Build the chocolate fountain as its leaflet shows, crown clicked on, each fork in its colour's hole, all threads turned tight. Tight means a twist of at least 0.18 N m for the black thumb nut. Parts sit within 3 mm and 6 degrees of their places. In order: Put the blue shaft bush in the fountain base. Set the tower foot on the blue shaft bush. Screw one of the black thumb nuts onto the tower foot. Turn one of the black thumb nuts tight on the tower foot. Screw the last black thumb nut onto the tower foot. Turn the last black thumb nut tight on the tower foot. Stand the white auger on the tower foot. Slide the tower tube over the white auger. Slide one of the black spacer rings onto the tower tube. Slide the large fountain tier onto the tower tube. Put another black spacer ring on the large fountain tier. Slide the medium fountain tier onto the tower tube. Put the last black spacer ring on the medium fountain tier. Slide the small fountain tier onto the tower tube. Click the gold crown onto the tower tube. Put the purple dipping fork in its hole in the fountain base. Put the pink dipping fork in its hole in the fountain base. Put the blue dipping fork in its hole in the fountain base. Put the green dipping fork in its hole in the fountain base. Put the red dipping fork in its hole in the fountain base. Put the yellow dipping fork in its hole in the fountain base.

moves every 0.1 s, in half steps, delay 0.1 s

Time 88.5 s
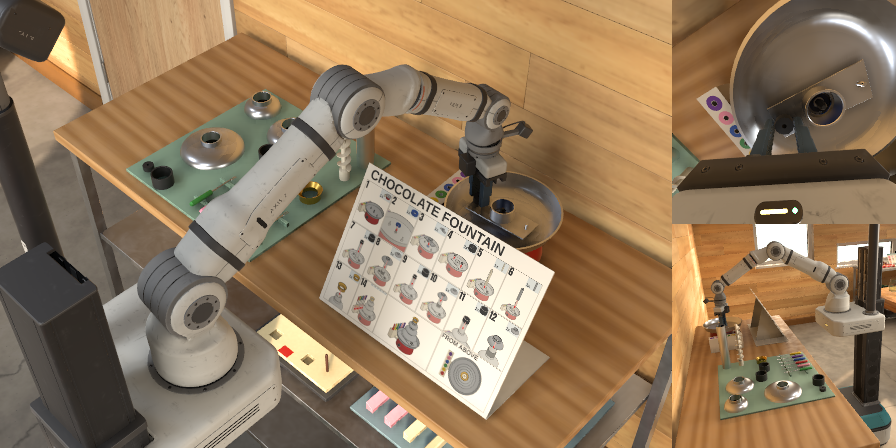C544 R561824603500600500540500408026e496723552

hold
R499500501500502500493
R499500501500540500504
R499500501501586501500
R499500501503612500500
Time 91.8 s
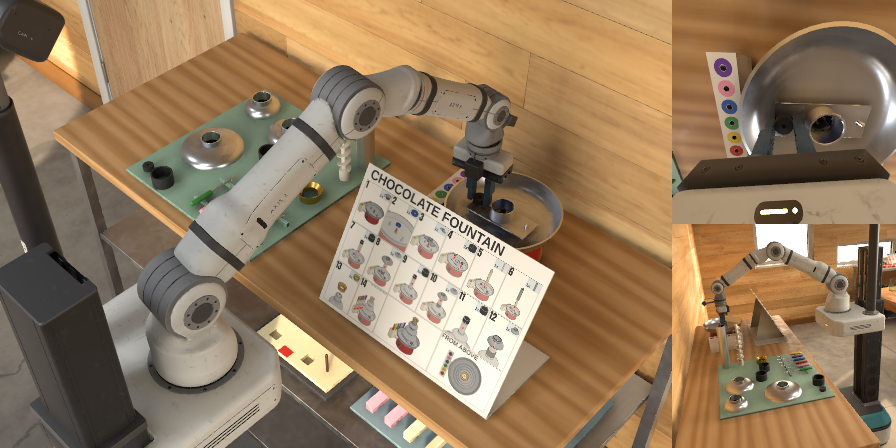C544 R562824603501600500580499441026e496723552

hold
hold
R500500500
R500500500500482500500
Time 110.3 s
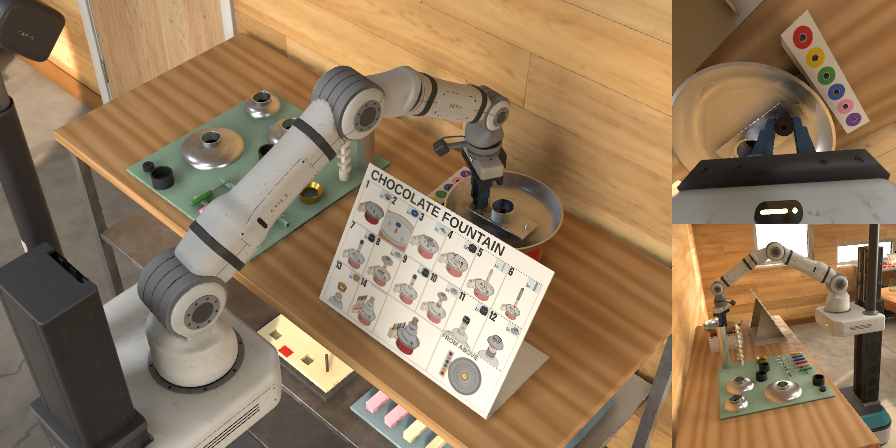C544 R561825603500600499485501599025e496724552

R499498501503592500500
R499498501503592500500
R499498501503592500500
R499498501504588499500
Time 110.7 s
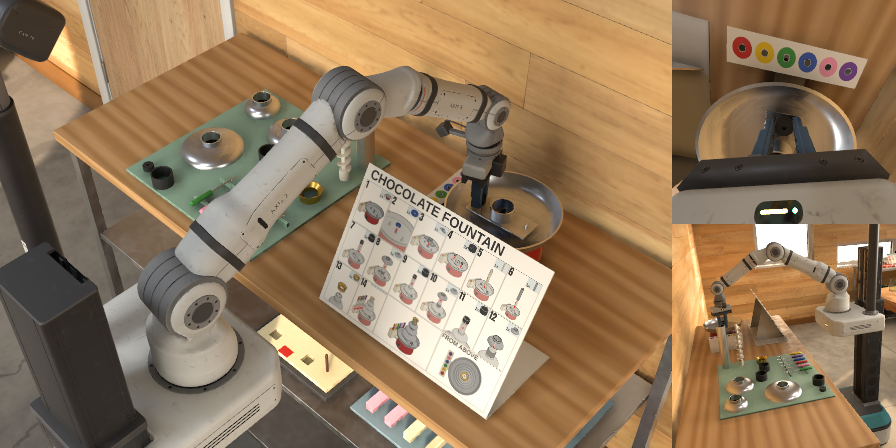C544 R561825603500600499552501585025e496724553

R497498500504580499500
R497498500503570500500
R497498500501560499500
R497498500501554499500
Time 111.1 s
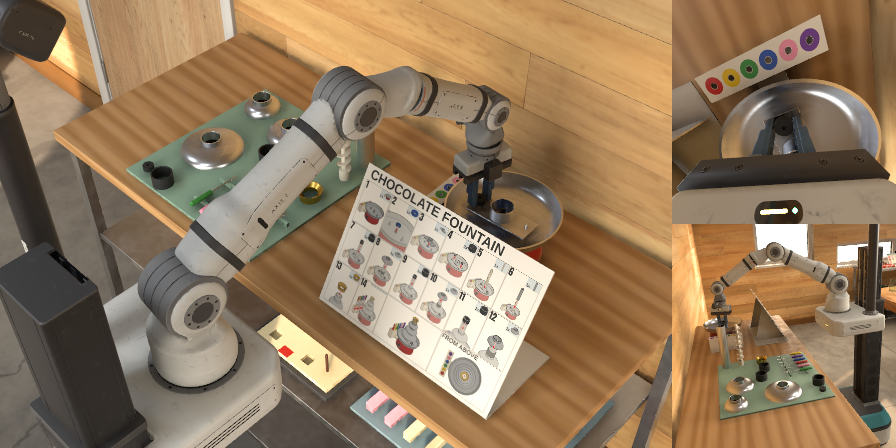C544 R562825604500600499590500543025e497724552

R497498500501548499500
R497498500501536499500
R497498500501518499500
R499498499500500500500
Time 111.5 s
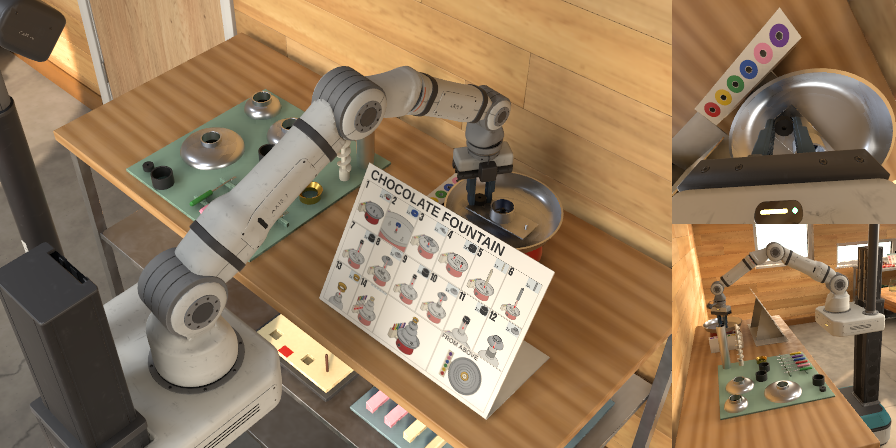C544 R562825604500600499599500515025e497724552

hold
hold
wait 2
R499498499500500500500
R499498499500512500500
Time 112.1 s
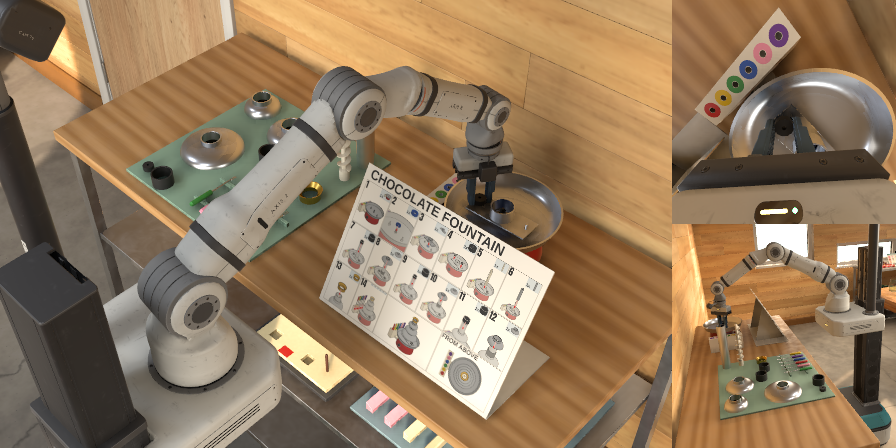C544 R562825604500600499599500516025e497724552

R499498499500524500500
R499498499500532500500
R499498499500534500500
R499498499500534500500
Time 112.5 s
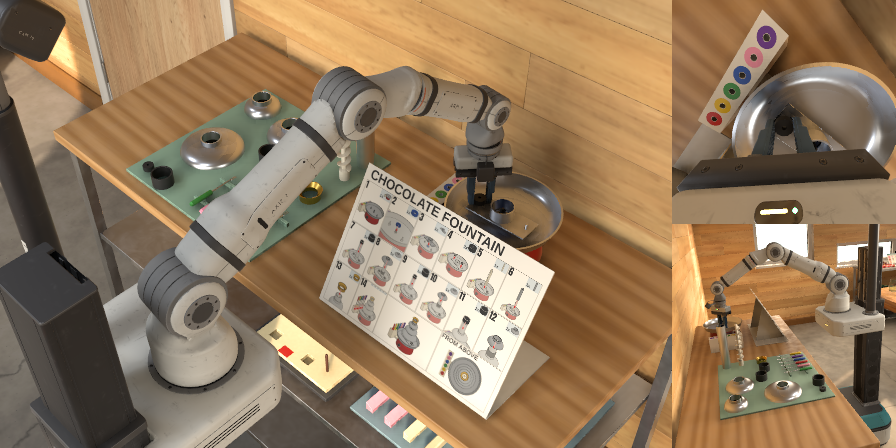C544 R562825604500600499600500499025e497724552

R499498499500532500500
R497498500500522500500
hold
hold
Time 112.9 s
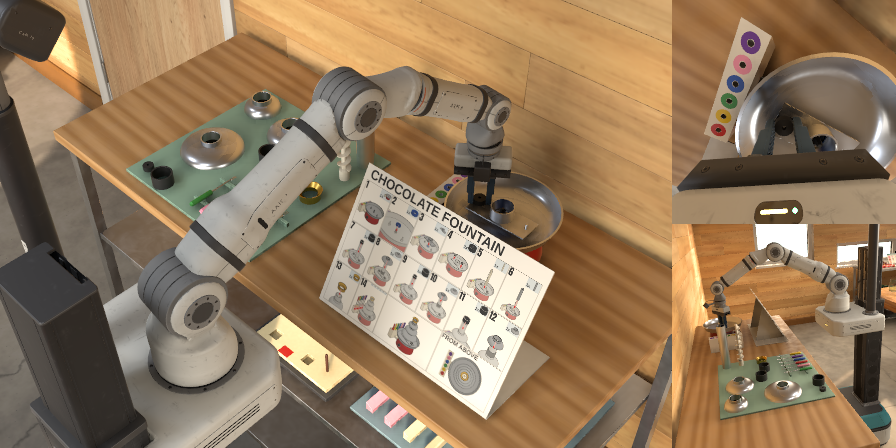C544 R562825604500600499599500483025e497724553

R499498499500500500500
hold
hold
hold
R499498499500500500512
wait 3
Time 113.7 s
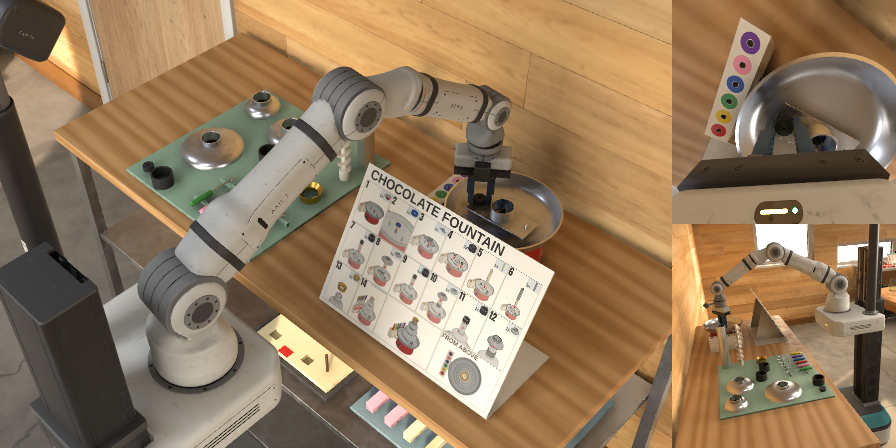C544 R562825604500600499599500483026e497724552

R500500500
hold
hold
hold
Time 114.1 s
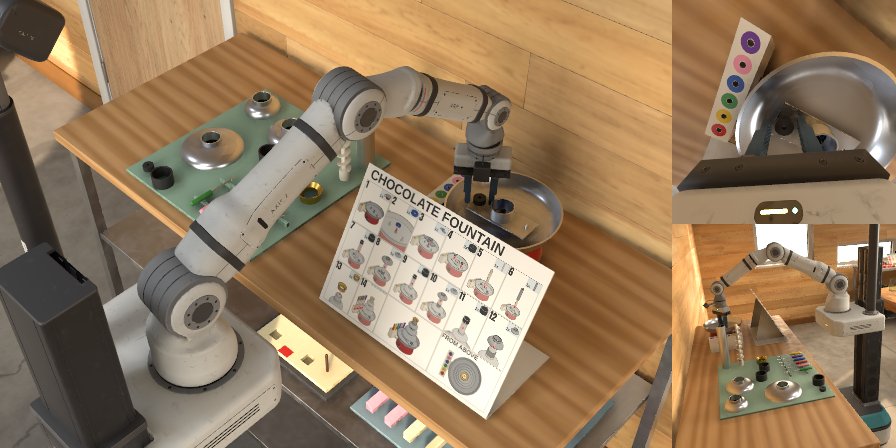C544 R562825603500600499599500483037e497724552

R500490500500502500500
R497478500
R487464504
R470456510
R442462518
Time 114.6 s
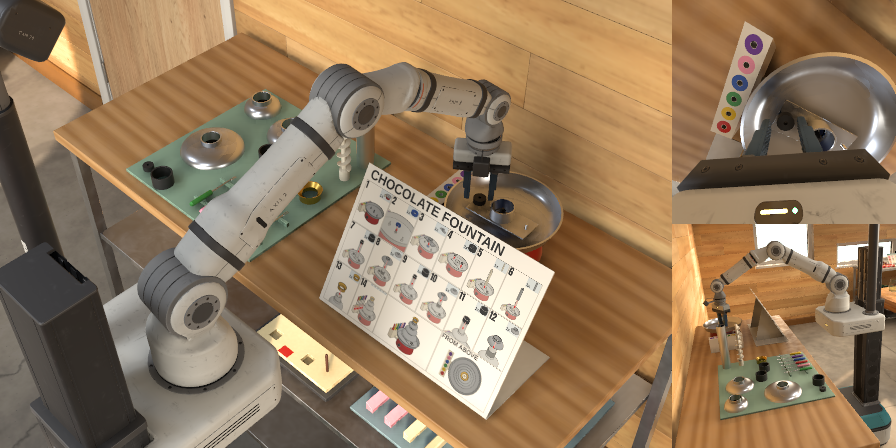C544 R561821604500600499598500482037e495721552

R416470527500496500500
R395486534500486500500
R381498539500478500505
R377506541500470500500
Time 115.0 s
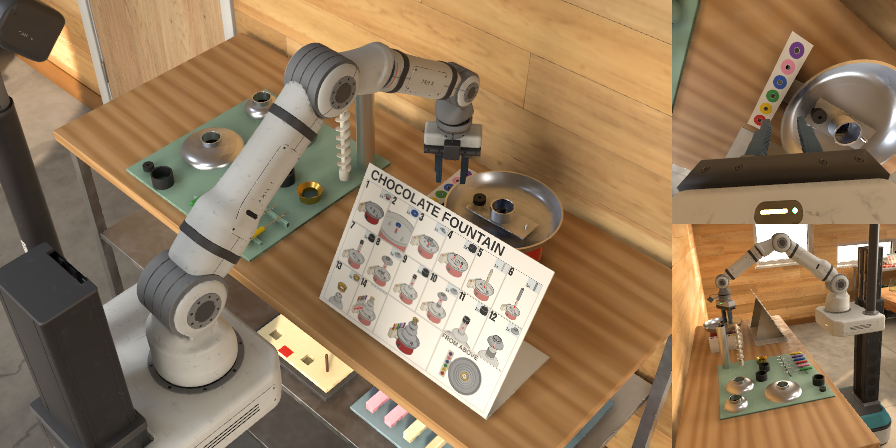C544 R544815609500600499599500487037e485711553

R375510539500464500500
R375512539501462501500
R375512542500460503500
R375512542499460501500
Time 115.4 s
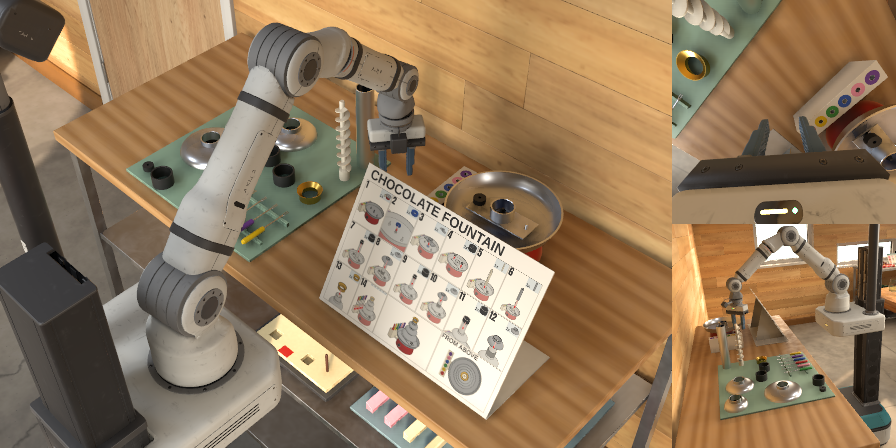C544 R516817618501600500599499512042e471704556

R377514541500460500500
R375514539501460501500
R375514539501460501500
R375512539500460500500
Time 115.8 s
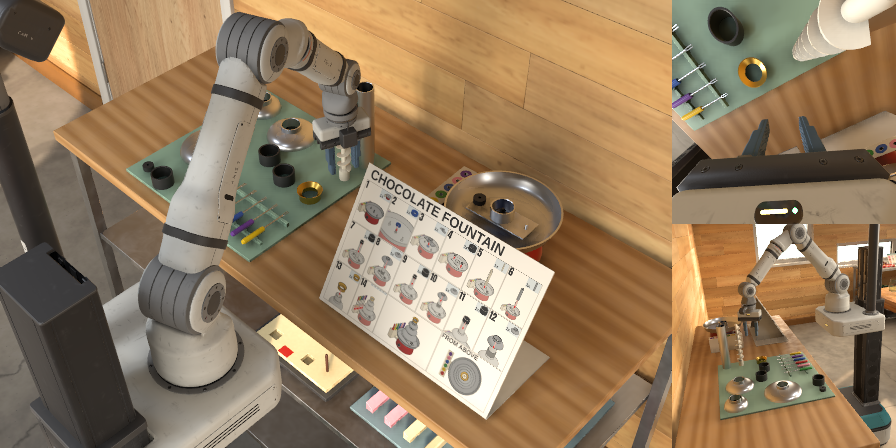C544 R489820626501600500591500542042e458702561

R375512539499458501500
R377514541500458503500
R377514541501460501500
R375514539501460501500
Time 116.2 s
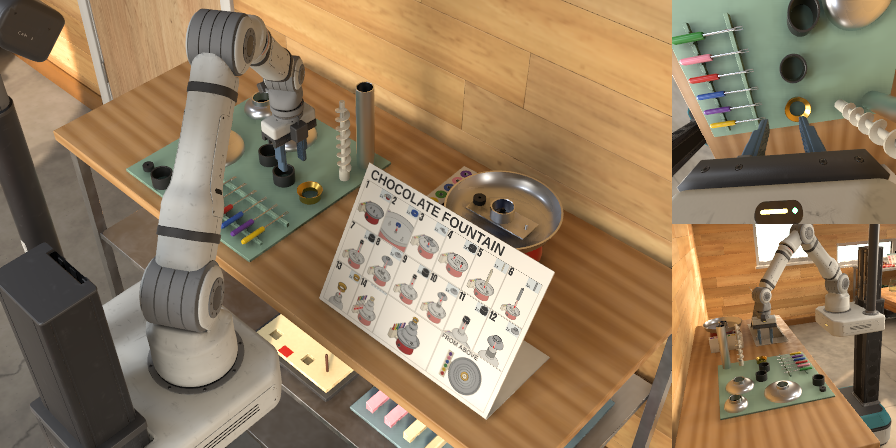C544 R461823635501600499573500568042e445703567

R375514539500460500500
R377514541500460500500
R375514539500460503500
R375514539500464503500
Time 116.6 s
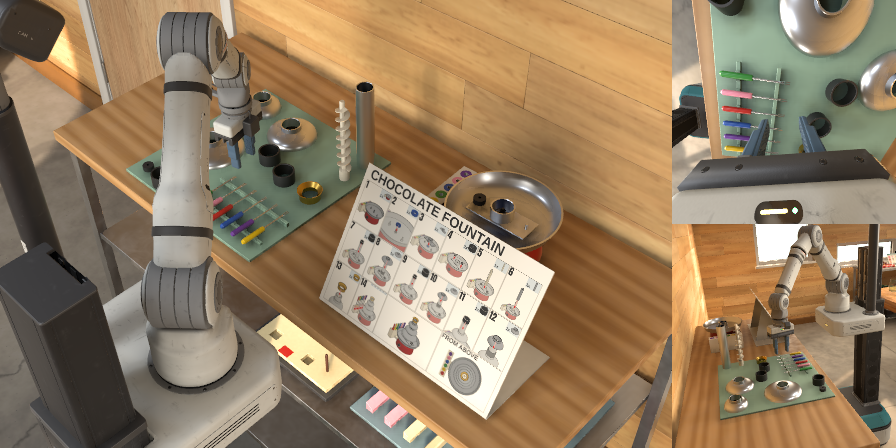C544 R434826643501600500549500587042e431707573

R377516541501470501500
R377518541501478501500
R378518539500486500500
R380522538500492500500
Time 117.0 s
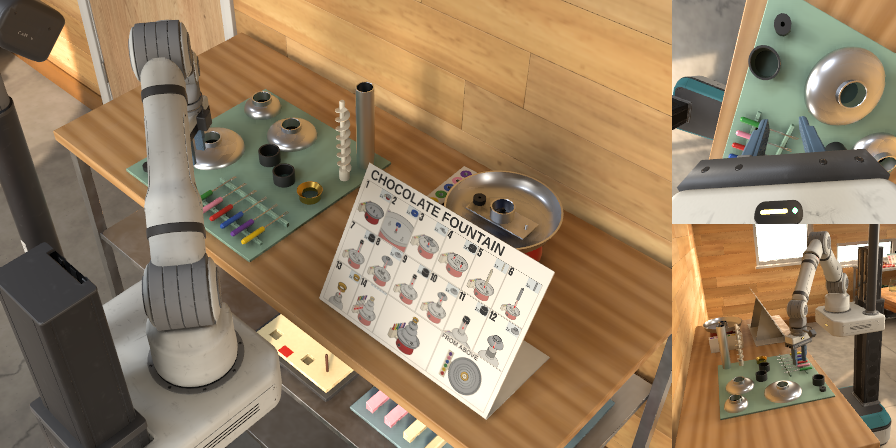C544 R407830652500600500528500596042e417715578

R387528536
R408530529
R433530521
R463524511
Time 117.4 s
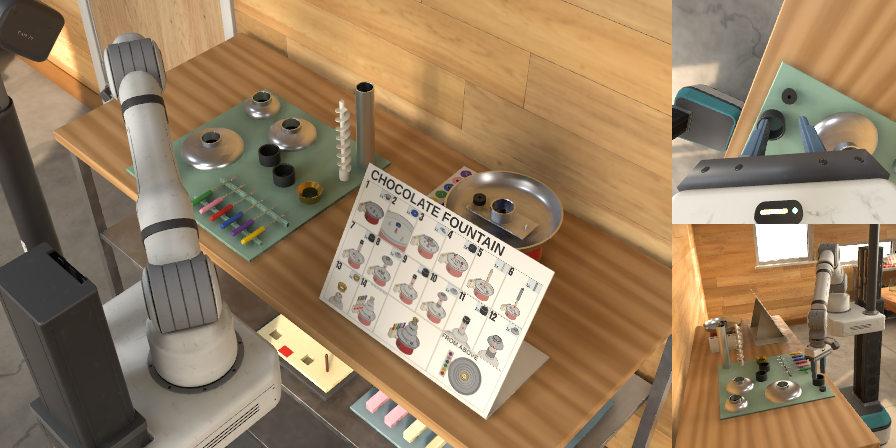C544 R383835659501600500524500597042e404727584

R483516506
hold
hold
hold
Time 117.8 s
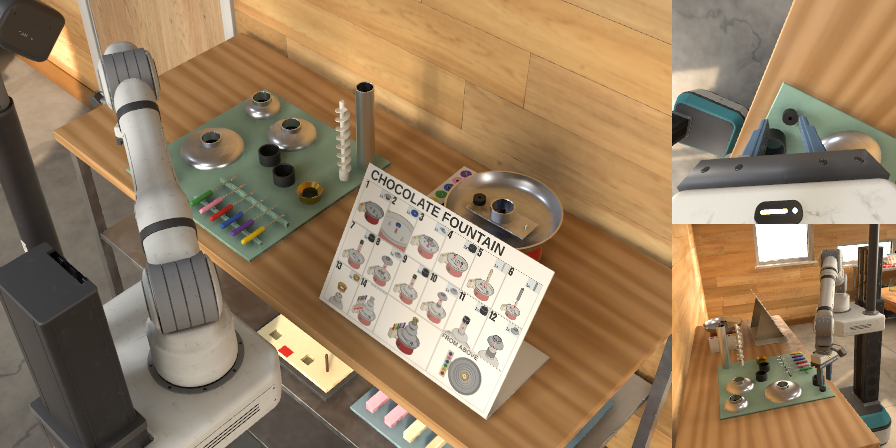C544 R377839661501600500524500597042e401732585

hold
hold
R501502504
R504506507
R506514509501502501500
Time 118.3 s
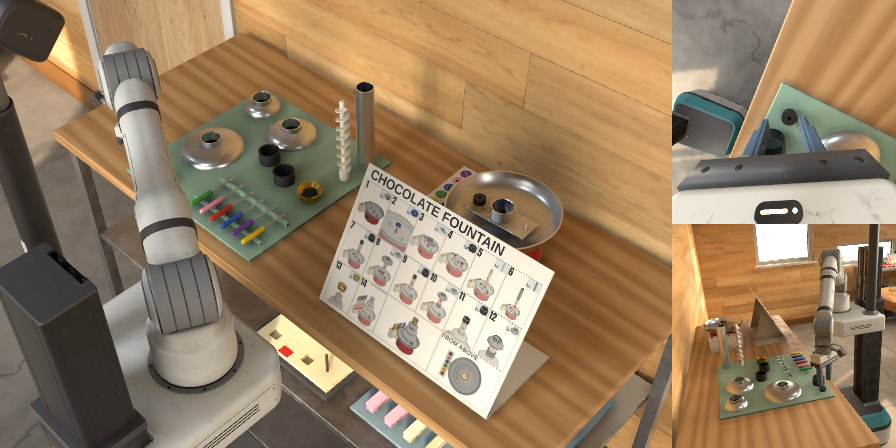C544 R378839661500600500524500597042e401732585

R506522509
R504528507
R503530503
R500522500
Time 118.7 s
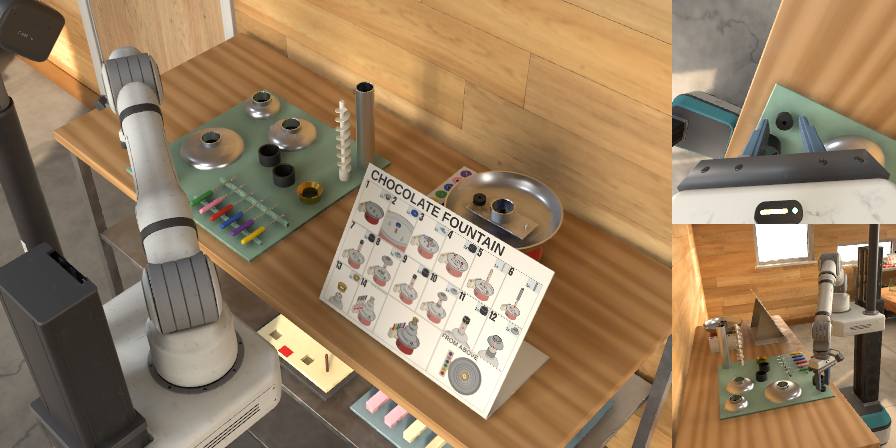C544 R379845663500600500525500597042e402736587

R499512499
R500504500
hold
R500500500500500500480
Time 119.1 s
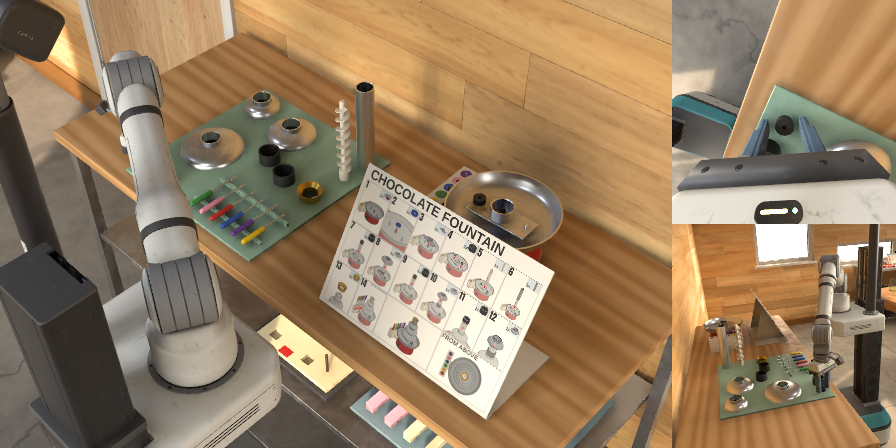C544 R379847663500600501525500597042e401737588

hold
hold
hold
hold
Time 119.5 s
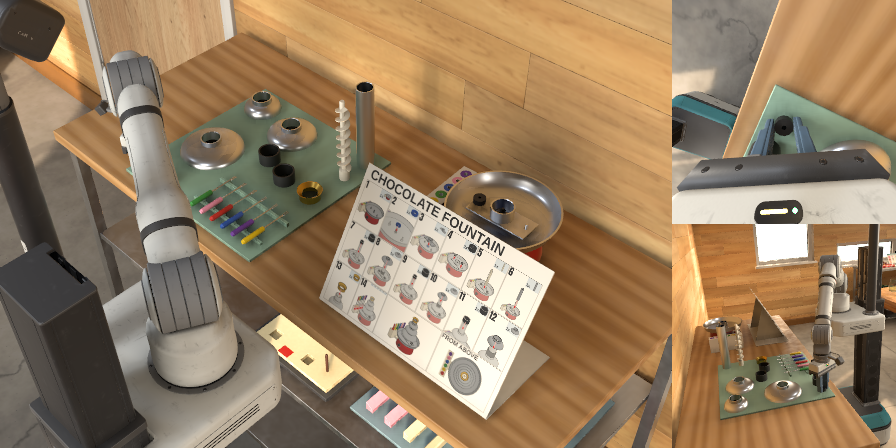C544 R378847663500600500525500597026e401738588

hold
R500498500500500500494
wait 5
R500492500
R501482499
R508466497
R518454493
